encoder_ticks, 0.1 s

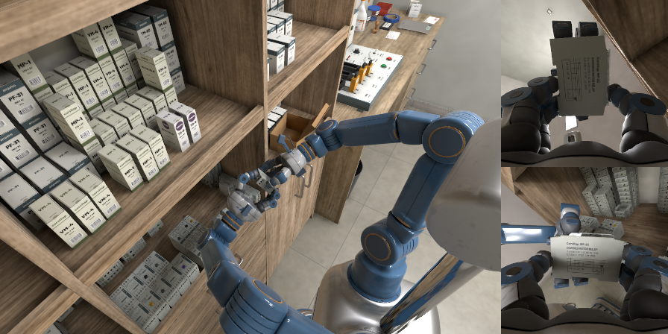R joints 37 -14 8 130 67 58 8, 391 -217 285, 66 66 -36, 41 -72 -56, 82, tips 0 -51 116, 15 53 117, -15 54 117. L joints -13 51 11 93 84 88 91, 403 -183 287, -40 -84 37, 76 -7 65, 55, tips 0 38 115, 16 -40 117, -14 -40 117. Torso joints 154. Camera 231 316 948, 25 -62 -74, -94 -33 -5
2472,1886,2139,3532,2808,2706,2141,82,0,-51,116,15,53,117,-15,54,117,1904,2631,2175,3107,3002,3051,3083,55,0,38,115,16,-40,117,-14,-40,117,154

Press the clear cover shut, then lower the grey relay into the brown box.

2474,1885,2137,3531,2807,2705,2141,67,0,-30,113,15,35,117,-14,36,117,1904,2632,2176,3106,3002,3053,3082,41,0,36,115,16,-37,117,-14,-37,117,154
